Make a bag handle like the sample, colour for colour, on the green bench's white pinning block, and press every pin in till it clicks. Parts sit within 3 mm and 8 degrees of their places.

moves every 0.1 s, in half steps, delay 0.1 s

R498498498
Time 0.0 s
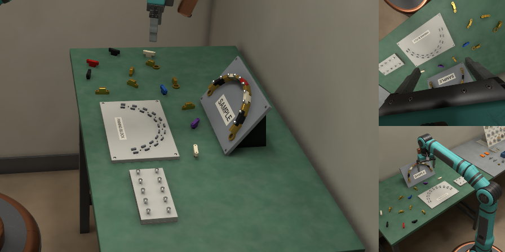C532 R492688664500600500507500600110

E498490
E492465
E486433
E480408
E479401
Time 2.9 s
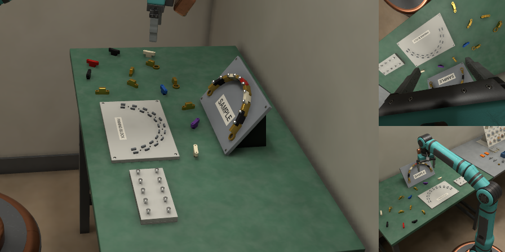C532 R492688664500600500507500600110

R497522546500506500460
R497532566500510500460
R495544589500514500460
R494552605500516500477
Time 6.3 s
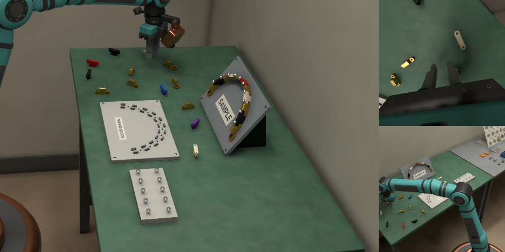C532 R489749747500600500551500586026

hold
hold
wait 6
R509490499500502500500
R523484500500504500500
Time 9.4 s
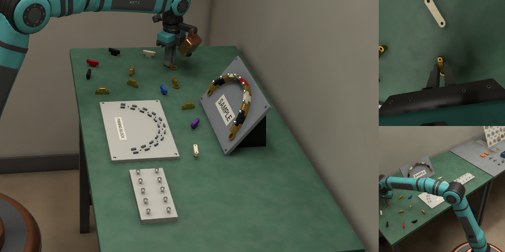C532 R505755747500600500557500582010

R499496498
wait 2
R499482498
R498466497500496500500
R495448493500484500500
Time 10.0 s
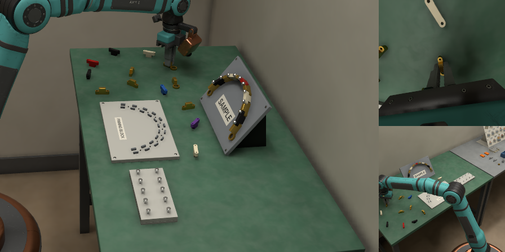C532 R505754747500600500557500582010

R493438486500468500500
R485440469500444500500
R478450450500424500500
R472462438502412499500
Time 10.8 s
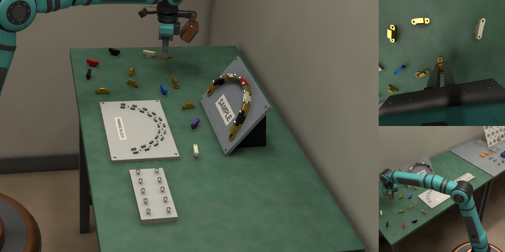C532 R499742735500600500494500600010

R468492426500404500500
R466496427500404500500
R466496426500404500500
R467496425500404500500
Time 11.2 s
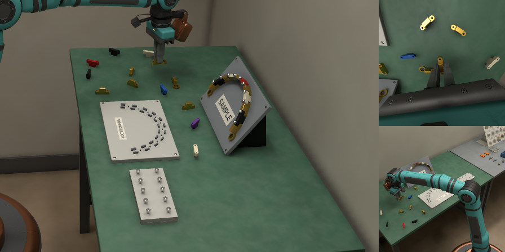C532 R494741723500600500443500582010

R466496428500404500500
R466496427500404500500
R467498427500404500500
R465496426500404500500
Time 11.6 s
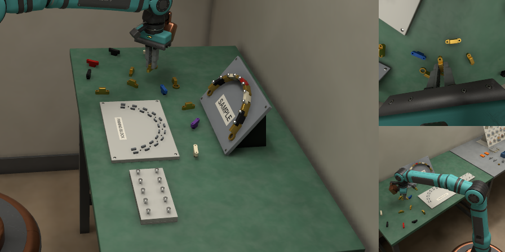C532 R489741711500600500408500540010

R467496426498404501500
R466496426498404500500
R466496428498404502500
R468496427500404502500
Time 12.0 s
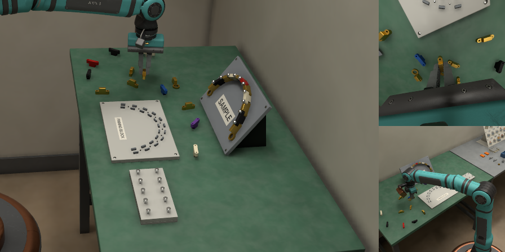C532 R484741699500600500401500486010

R467496426500404500500
R467498426500404500500
R465498427500404500500
R467498426500404500500
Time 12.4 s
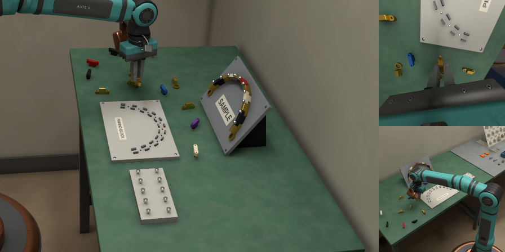C532 R478741686500600500427500431010

R468500426500404500500
R468504430500406500500
R469510435498410501500
R477522451498430501500
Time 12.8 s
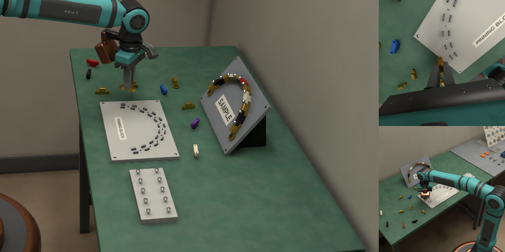C532 R474742676500600501467501406010

R485530468498452500500
R492530485
R496522492
R496512496500496498500
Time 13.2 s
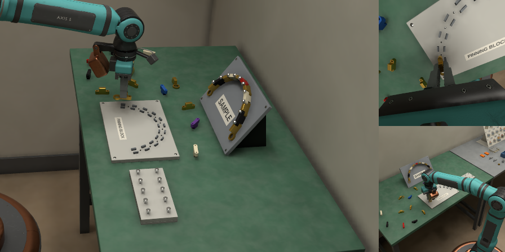C532 R471747669499600500500500400010

hold
R498498500
R498496500500500500500
hold
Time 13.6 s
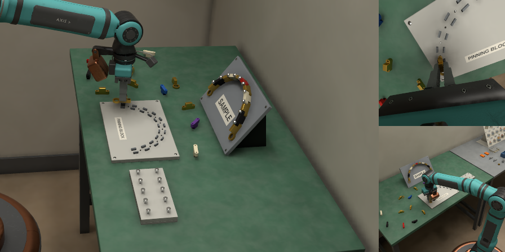C532 R471748669500600500501500400010

hold
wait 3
R498508498
R496516498
R496522498
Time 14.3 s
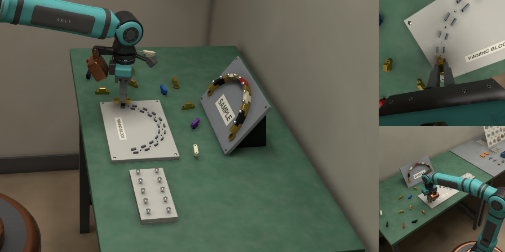C532 R471749669500600500501500400010

R496518498
R498514498
R498508498500500500516
hold
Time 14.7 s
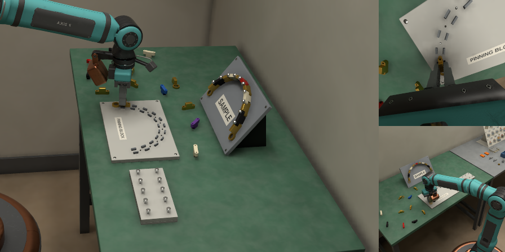C532 R471752669500600500501500400025

hold
R498498500
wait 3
R498484498
R496470502
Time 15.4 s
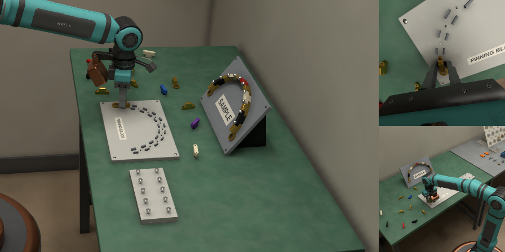C532 R471752669500600500501500400026

R486454514500496500500
R472448534500492500500
R449456561500488500500
R432470584502486500500
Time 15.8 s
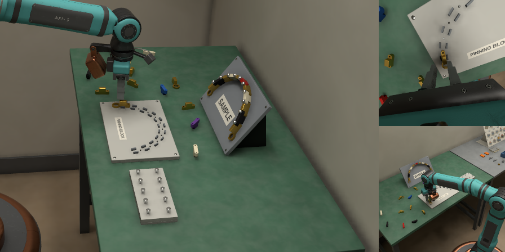C532 R468746672500600500503500400026

R422490597502484500500
R422506595502484500500
R439520575500488500500
R458530550500492500500
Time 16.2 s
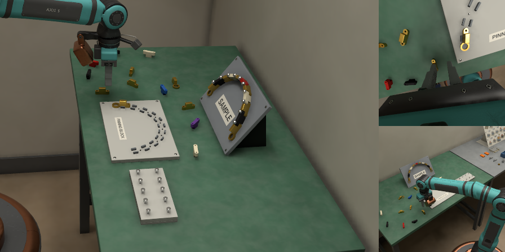C532 R456744687500600500512500401026

R479528523
R489522509
R496510501
hold
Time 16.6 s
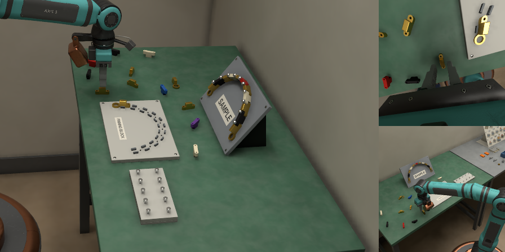C532 R453749692500600499514499401026

hold
hold
R498512498
R497526495
R497534495
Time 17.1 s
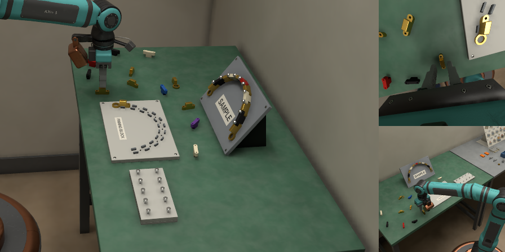C532 R453749692500600500514500401026

R498528498
R498518500
hold
hold
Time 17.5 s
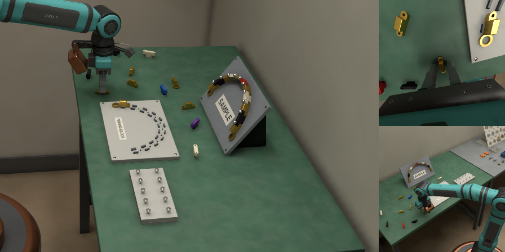C532 R452755692500600500514500401026

hold
R498498498502500500474
hold
hold
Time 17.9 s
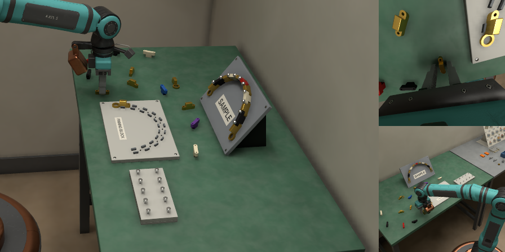C532 R452755692500600500514500401014

hold
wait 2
R498486500
R498472498
R505450495500506500500
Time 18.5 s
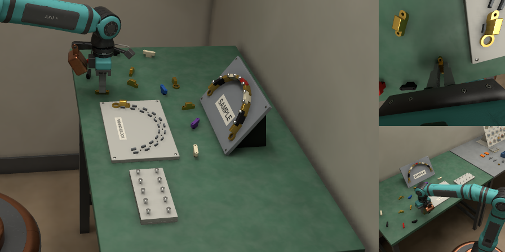C532 R452755692500600500514500401010

R514436486500512500500
R539436467500526500500
R565446445500540500500
R588464429498550500500
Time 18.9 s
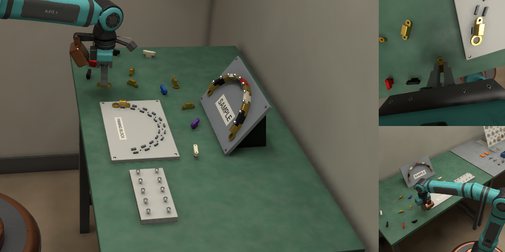C532 R456745689500600501506501400010

R598478420498554500500
R602490417498556498500
R602496416500556498500
R598504420500554498500
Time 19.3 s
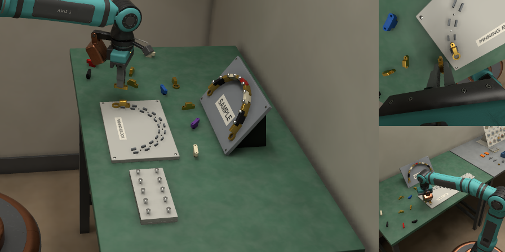C532 R472742676499600500475500403010

R589512428499548498500
R564526448497536499500
R537534470499522498500
R513532486
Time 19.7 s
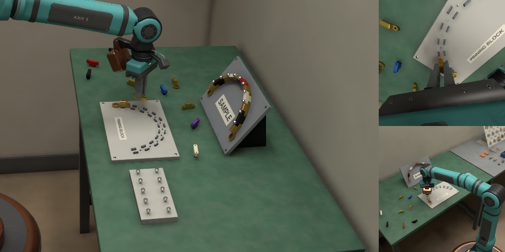C532 R486745666499600500452500413010

R502520495
R499508498
hold
R497500499
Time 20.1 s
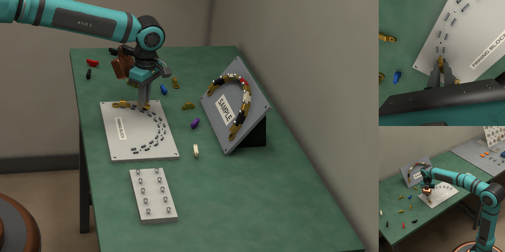C532 R487748665500600500449500414010

hold
hold
hold
R499504498
R499510498
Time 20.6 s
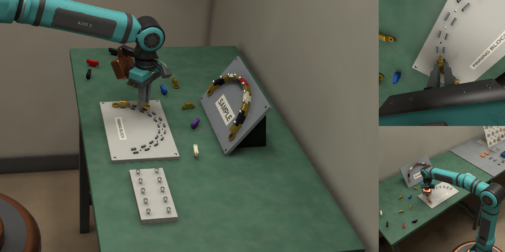C532 R487749665500600500449500414010

R499516498
R497514499
R497510499
R497506499500500500516
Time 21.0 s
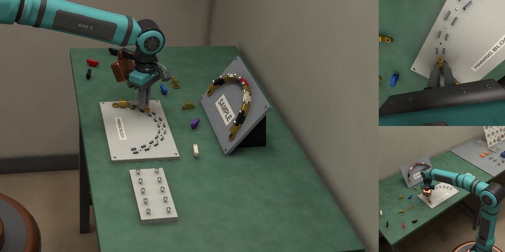C532 R487752665500600500449500414010

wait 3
R499498498
hold
hold
R499484498
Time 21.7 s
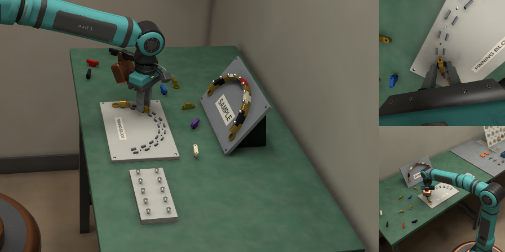C532 R487752665500600500449500414026

R498468504
R492454526500502500500
R485450553
R475460587500504500500
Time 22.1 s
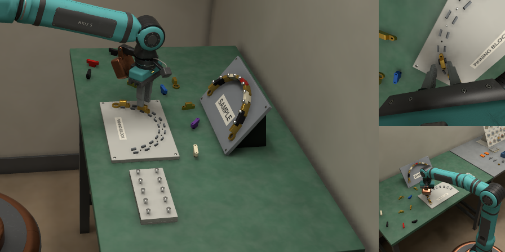C532 R487747667500600500449500414026

R468472614500506500500
R464484634500508500500
R462492641500508500500
R463500639500506500500
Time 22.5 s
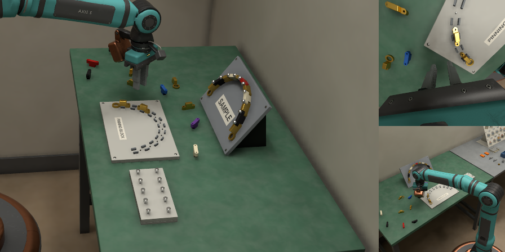C532 R482743685500600500446500416026

R463508631502506499500
R470520604503506501500
R480530571
R489530537
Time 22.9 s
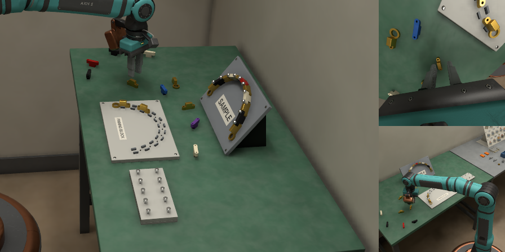C532 R477745705500600499443500418026

R493524515
hold
hold
hold
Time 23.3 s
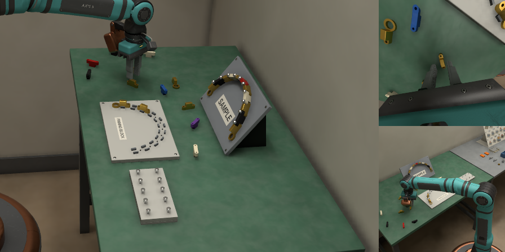C532 R476749709500600500442500418026

hold
R498512497
R498526497
R498532497
R498528497
